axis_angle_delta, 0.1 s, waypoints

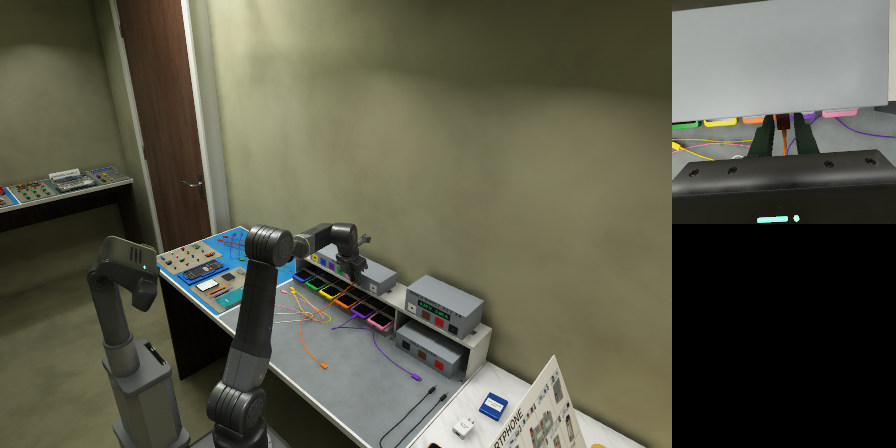R 658 114 170, 30 0 -96, -1 -100 0, 24. Base. Camera -330 -733 1013, 65 63 -43, 70 -72 1

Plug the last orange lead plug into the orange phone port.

position: -1.5 0.0 1.5; rotation: 0.01 -0.89 0.46 0.1
base: 0.0 -0.1 0.0
